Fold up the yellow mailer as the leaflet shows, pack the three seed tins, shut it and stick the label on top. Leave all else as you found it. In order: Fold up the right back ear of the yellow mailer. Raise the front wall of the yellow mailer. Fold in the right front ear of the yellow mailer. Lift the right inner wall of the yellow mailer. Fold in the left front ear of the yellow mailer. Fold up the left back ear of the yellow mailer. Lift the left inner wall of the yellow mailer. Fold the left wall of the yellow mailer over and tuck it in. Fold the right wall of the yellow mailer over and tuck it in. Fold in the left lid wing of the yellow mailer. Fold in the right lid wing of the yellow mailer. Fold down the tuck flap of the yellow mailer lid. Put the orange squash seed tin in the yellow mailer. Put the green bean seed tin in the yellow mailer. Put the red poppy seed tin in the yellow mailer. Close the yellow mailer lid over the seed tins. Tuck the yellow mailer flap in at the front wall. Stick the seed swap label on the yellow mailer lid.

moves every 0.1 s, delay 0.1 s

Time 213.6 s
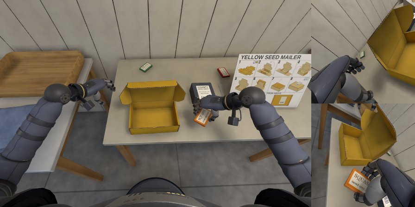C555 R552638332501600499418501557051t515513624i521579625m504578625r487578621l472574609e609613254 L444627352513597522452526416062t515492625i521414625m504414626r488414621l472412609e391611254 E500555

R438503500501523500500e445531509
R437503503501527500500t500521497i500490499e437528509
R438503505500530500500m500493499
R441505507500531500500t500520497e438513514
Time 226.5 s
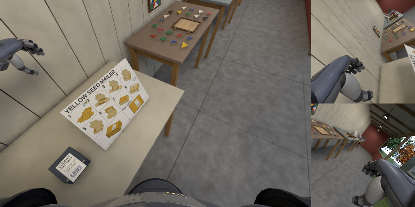C555 R654582322515591539531458585071t515504625i521590626m504590626r488590622l472591608e623597220 L391582355503591541492542409062t515492625i521414625m504414626r488414621l472412609e374592247 E500555

B499500509
B500500515
B500500521
R499500503 L499501502 B500500526
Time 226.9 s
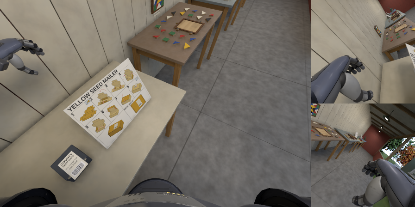C555 R654582323515591540531457585071t515504625i521590626m504590626r488590622l472591608e623597222 L391581355503591542492542410062t515492625i521414625m504414626r488414621l472412609e374592249 E500555

L499500499 B500500531
B500500535
B500500540
L499500500 B500500545
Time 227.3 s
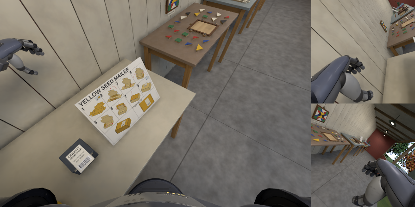C555 R653581323515591540531458585071t515504625i521590626m504590626r488590622l472591608e623597222 L391581355503591542492542410062t515492625i521414625m504414626r488414621l472412609e374592248 E500555

B500500549
R499500501 B500500553
B500500558
B500500562
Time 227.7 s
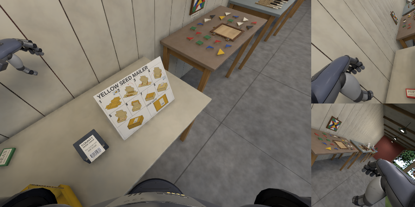C555 R653582323515591540531458585071t515504625i521590626m504590626r488590622l472591608e623597224 L390582355503591542492542410062t515492625i521414625m504414626r488414621l472412609e374592245 E500555

L499500499 B500500565
B500500568
B500500571
R499500500 B500500574
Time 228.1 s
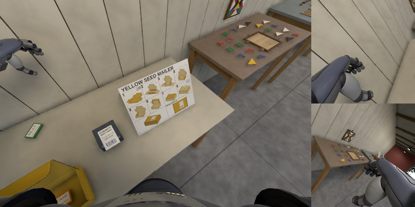C555 R653582323515591540531458585071t515504625i521590626m504590626r488590622l472591608e623597222 L390581355503591542492542410062t515492625i521414625m504414626r488414621l472412609e374592248 E500555

B500500576
B500500578
B500500580
B500500582
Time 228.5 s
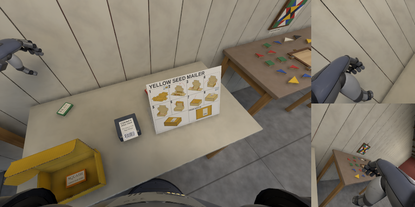C555 R653582323515591540531458585071t515504625i521590626m504590626r488590622l472591608e624597222 L390582355503591542492542410062t515492625i521414625m504414626r488414621l472412609e374592248 E500555

B500500583
B500500584
B500500585
B500500585
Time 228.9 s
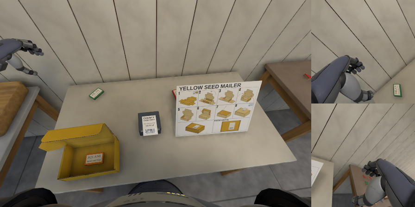C555 R653582323515591540531458585071t515504625i521590626m504590626r488590622l472591608e623597226 L390582355503591542492542410062t515492625i521414625m504414626r488414621l472412609e373592243 E500555

L500500499 B500500584
B500500583
R500500500 B500500583
B500500582
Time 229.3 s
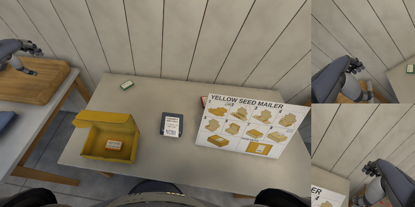C555 R653582323515591540531458585071t515504625i521590626m504590626r488590622l472591608e624597222 L390582354503591542492542410062t515492625i521414625m504414626r488414621l472412609e374592247 E500555

B500500580
B500500577
B500500575
B500500573
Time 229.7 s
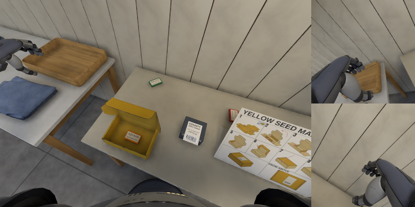C555 R653582323515591540531458585071t515504625i521590626m504590626r488590622l472591608e624597226 L390582354503591542492542410062t515492625i521414625m504414626r488414621l472412609e374592244 E500555

B500500570
B500500567
B500500563
R501499499 B500500560
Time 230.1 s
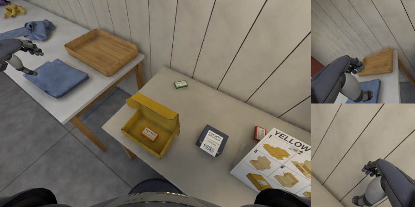C555 R653582323515591540531458585071t515504625i521590626m504590626r488590622l472591608e624597222 L390582354503591542492542410062t515492625i521414625m504414626r488414621l472412609e374592247 E500555

B500500556
L501500501 B500500551
B500500547
B500500542
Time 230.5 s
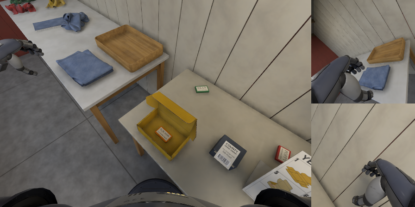C555 R653581323515591540531458585071t515504625i521590626m504590626r488590622l472591608e624597222 L390582355503591542492542410062t515492625i521414625m504414626r488414621l472412609e374592248 E500555

B500500538
R500500499 B500500533
B500500528
L501499500 B500500522
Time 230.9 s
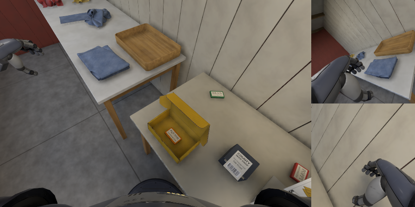C555 R653581323515591540531458585071t515504625i521590626m504590626r488590622l472591608e624597222 L390582355503591542492542410062t515492625i521414625m504414626r488414621l472412609e374592248 E500555

B500500517
R501501499 L501500501 B500500512
B500500507
R501500499
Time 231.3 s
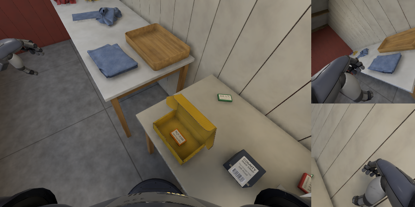C555 R653581323515591540531458585071t515504625i521590626m504590626r488590622l472591608e623597222 L391582355503591542492542410062t515492625i521414625m504414626r488414621l472412609e374592247 E500555

hold
hold
hold
R500501500 L500501500
R500507500e500507500 L500507500e500507500
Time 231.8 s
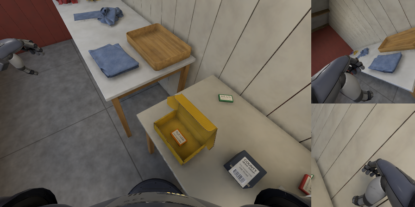C555 R654582323515591540531458585071t515504625i521590626m504590626r488590622l472591608e623597222 L391582355503591542492542410062t515492625i521414625m504414626r488414621l472412609e374592248 E500555

R500516500e500516500 L500516500e500516500
R500522500e499521500 L500522500e500522499
R500524500e498522499 L500524500e501523499
R500523500e499521499 L500523500e501522499
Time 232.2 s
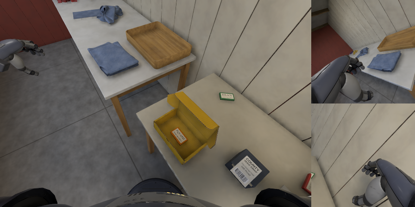C555 R654582323515591540531458585071t515504625i521590626m504590626r488590622l472591608e623597222 L391582355503591542492542410062t515492625i521414625m504414626r488414621l472412609e375593248 E500555

R500519500e500520500 L500520500e500520500
R500512500e503516502 L500513500e498515502
R500505500
L499500499
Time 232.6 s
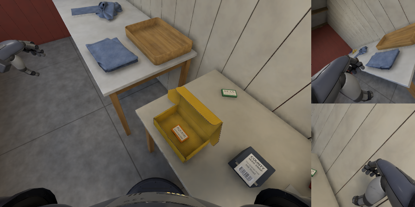C555 R654583323515591540531458585071t515504625i521590626m504590626r488590622l472591608e623598222 L391583355503591542492542410062t515492625i521414625m504414626r488414621l472412609e375594248 E500555

R499499500
hold
hold
R488507526496498501500t500497500i500503500m500503500r500503500l500503499
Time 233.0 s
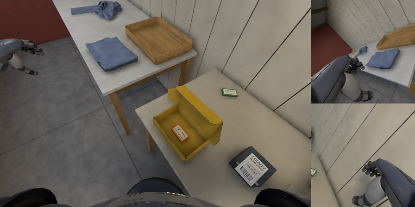C555 R653582323515591540531458585071t515504625i521590626m504590626r488590622l472591608e623597222 L390582355503591542492542410062t515492625i521414625m504414626r488414621l472412609e374592248 E500555

R475514552492495503500
R471519561491495503500
R474523556491496503500 L500501502
R482519538494497502500
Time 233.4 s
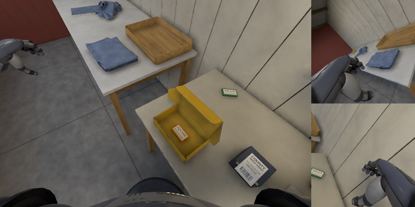C555 R644587340510594531527467590077t515501625i521593626m504592626r488593622l472594607e631587232 L390582355503591542492542410062t515492625i521414625m504414626r488414621l472412609e374592248 E500555

R489512520497498501500e510474512
R492509514499498501500e509473506
R493510514499498501500e507475510
R492510515498499501500
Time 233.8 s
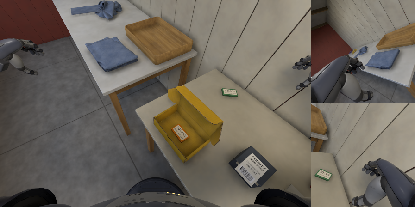C555 R639593351507597525524474593077t515501625i521593626m504593626r488593622l472594607e637572240 L390582355503591542492542410062t515492625i521414625m504414626r488414621l472412609e374592248 E500555

R492510516498499501500e505473514
R493510515498499501500e502484516
R494512516498499500500e496513520
R492516519497498501500e490536525
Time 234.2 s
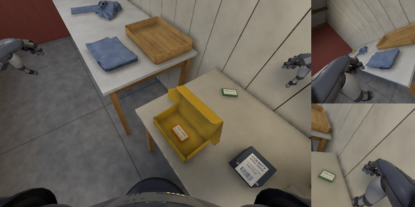C555 R635598358505598521523478595077t515501625i521593626m504593626r488593622l472594607e639562245 L391582355503591542492542410062t515492625i521414625m504414626r488414621l472412609e374592248 E500555

R489520522496498501500
R488520523497498500500
R486525526496497501500
R483536533494497501500 L499500499
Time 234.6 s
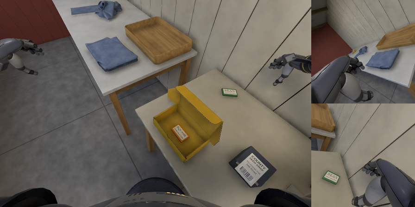C555 R631605366504599517521483596077t515501625i521593626m504593626r488593622l472594607e633577258 L390582355503591542492542410062t515492625i521414625m504414626r488414621l472412609e374592248 E500555

R480545540493496501500
R479550542493496501500
R481549538494497501500
R485543531495497500500 L501500500
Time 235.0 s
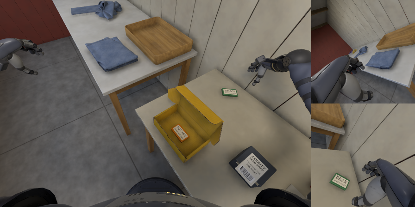C555 R622625384501600505515495599077t515501625i521593626m504593626r488593622l472594607e620588278 L390582355503591542492542410062t515492625i521414625m504414626r488414621l472412609e374592248 E500555

R490531521497498500500
R496515509
hold
R502500499
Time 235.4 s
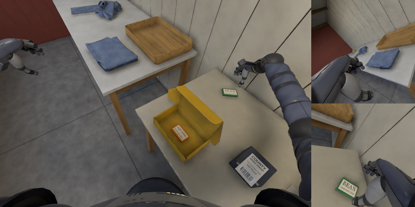C555 R617639393500600499511501599077t515501625i521593626m504593626r488593622l472594607e609591290 L391582355503591542492542410062t515492625i521414625m504414626r488414621l472412609e374592248 E500555

L500500500
R501509500
R501527501
R500540501
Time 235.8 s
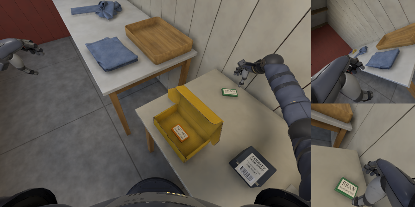C555 R617640393500600500512500599077t515501625i521593626m504593626r488593622l472594607e609591290 L391582355503591542492542410062t515492625i521414625m504414626r488414621l472412609e374592248 E500555

R501543501
R501540500
R500534500
R500527500
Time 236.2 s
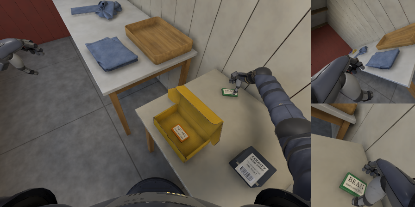C555 R617658394499600500512500599077t515501625i521593626m504593626r488593622l472594607e602595293 L391582355503591542492542410062t515492625i521414625m504414626r488414621l472412609e374592248 E500555

R500519500
R500512500
hold
hold
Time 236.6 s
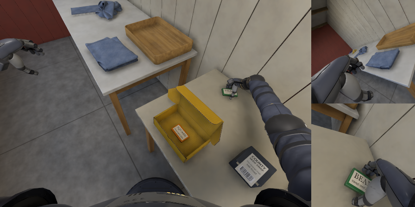C555 R617667394500600500512500599077t515501625i521593626m504593626r488593622l472594607e597595296 L391582355503591542492542410062t515492625i521414625m504414626r488414621l472412609e374592248 E500555

hold
R499500500t500507500i500494500m500493500r500492500l500493502 L499500499
Rt500511500i500489500m500488500r500488500l500489502
R501500499t500511500i500489500m500488500r500488500l500489501 L501500500
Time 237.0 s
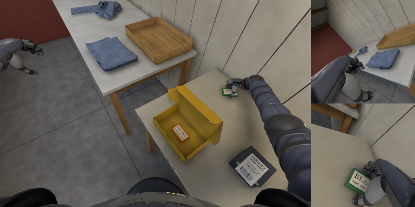C555 R617667394500600500512500599070t515504625i521589626m504589626r488588622l472590609e597595296 L390582355503591542492542410062t515492625i521414625m504414626r488414621l472412609e374592248 E500555

Rt500510500i500489500r500495500l500495500
Rt500503500i500495500m500495500r500495500l500496500
R500500500t500498500i500500499m500499500r500495500l500495500 L500499500
Rt501514498i500493499m500496499r500495500
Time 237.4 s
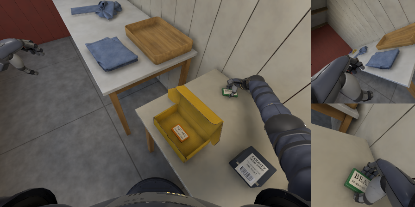C555 R617667394500600500512500599054t515511625i521580626m504580626r488579622l472580609e597596296 L391582355503591542492542410062t515492625i521414625m504414626r488414621l472412609e374592248 E500555

Rt502533493i500485498m500492498
Rt504545486i499477495m500488496r500493499
Rt503541488
Rt502539489i499476495m501485497l500497500
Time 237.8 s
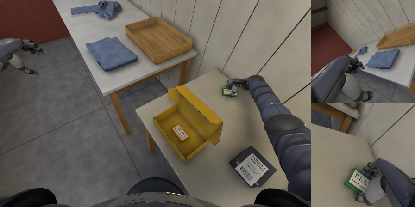C555 R617668394500600500512500599050t517514624i521579625m503579625r487578622l472577609e597595296 L391582355503591542492542410062t515492625i521414625m504414626r488414621l472412609e374592248 E500555

Rt500535491i500479496m501487498
Rt499530493i500482497m501490498r501494499
Rt498523495i500486498m501492498r501496499l500499500
Rt497516498i500490499m500494499r501497499 L500500500
R500498500t497511498i501493499m500495499r500498500 L500499500
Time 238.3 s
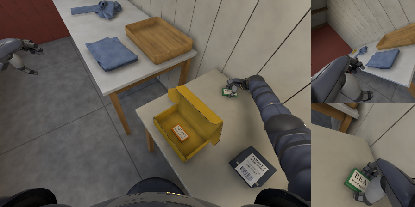C555 R617668394500600500512500599050t517513624i520579625m504578625r487577622l472574609e597596296 L391582355503591542492542410062t515492625i521414625m504414626r488414621l472412609e374592248 E500555

R500494500t497511499m500496499e500492501 L500494500e500494500
R500487500t499514498i500493499e499485502 L500487500e500487500
R500480500t500521497i499490499m500494499r501497499e500480500 L500480499e500481500
R500475499t502529495i499486498m500492498r501495499e503480498 L500476499e499478501
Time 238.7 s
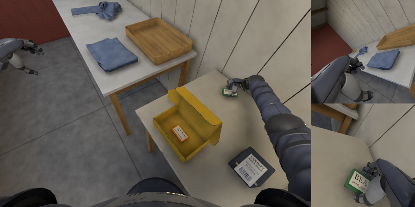C555 R617667394500600500512500599052t514511624i521578625m504578625r487577622l472574609e597595296 L391581355503591542492542410062t515492625i521414625m504414626r488414621l472412609e374592248 E500555

R500474499t502531494i500485498m501491498e503480497 L500474500e498476501
R500476500e502479499 L500477500e499477501
R500479500t501529494e501479500 L500479500e500480500
R500480500t501528495i499486498r500496499e500480500 L500480500e500481500
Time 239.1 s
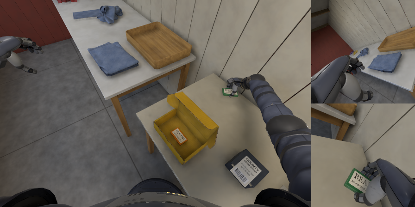C555 R617666394500600500512500599051t515512624i521578625m504578625r488577622l472574609e598595296 L391580355503591542492542410062t515492625i521414625m504414626r488414621l472412609e374591249 E500555

R500480500e499480500 L500481500e500481499
R500480500t501526496i499487498m500492499e500480500 L500480499e500480499
R500481500t501525496e500480500 L500481499e500481499
R500480500t501523496i500488498m500493498r500497500e500481500 L500481500e500481500
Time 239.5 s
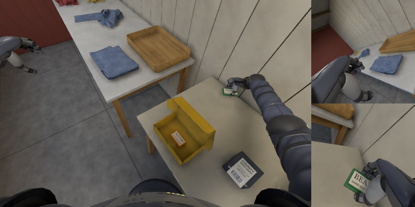C555 R617666394500600500512500599051t515512624i521578625m504578625r488577621l472574609e598595296 L391580355503591542492542410062t515492625i521414625m504414626r488414621l472412609e374591248 E500555

R500480500t501521497i500489498e500481500 L500481500e500481500
R500483499t501520497i500490498m500494498e499481501 L500483500e501482499
R500488499t501521497m500494499e495480504 L500488500e502485498
R500494500t501522497i500489499m500493499 L500494500
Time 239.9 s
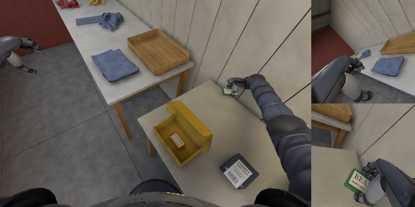C555 R618666394500600500512500599051t515512624i521578625m504578625r487577622l472574609e598595296 L391580355503591542492542410062t515492625i521414625m504414626r488414621l472412609e374591248 E500555

Rt501524496i500488498r500496499
hold
L500499500
hold
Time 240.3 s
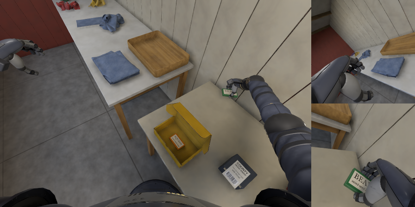C555 R618668394500600500512500599051t516512624i521578625m504578626r487577621l472574609e597595297 L391582355503591542492542410062t515492625i521414625m504414626r488414621l472412609e374592248 E500555

R500499498
R498499488t500523496
R496500476501501499500
R495501469501502499500
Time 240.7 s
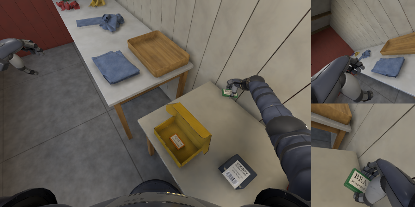C555 R617667392500600500512500599051t516512624i521578625m504578626r487577621l472574609e600597293 L391582355503591542492542410062t515492625i521414625m504414626r488414621l472412609e374592248 E500555

R494500467501502499500
R491501459502503499500 L499499499
R488501447502503499500
R488501438502503499500 L500500500
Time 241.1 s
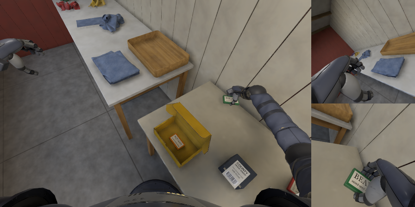C555 R614668376502600503515497599051t515512624i521578625m504578626r487577621l472574609e611604273 L390582355503591542492542410062t515492625i521414625m504414626r488414621l472412609e374592248 E500555

R488500437503504499500 L500499499
R488501438502505499500
R487501438501505498500 L500500499
R487501439501507498500
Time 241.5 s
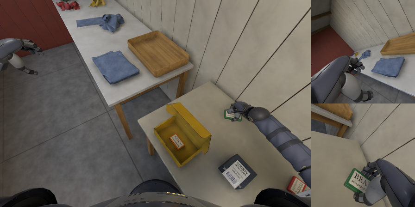C555 R609668349505600507522492597051t515512624i521578625m504578626r487577621l472574609e620604246 L390581355503591542492542410062t515492625i521414625m504414626r488414621l472412609e374592248 E500555

R487501439501509498500
R486501438500511499500
R485500438500514499500e479503447 L500500500
R482499440499520498500e468510450
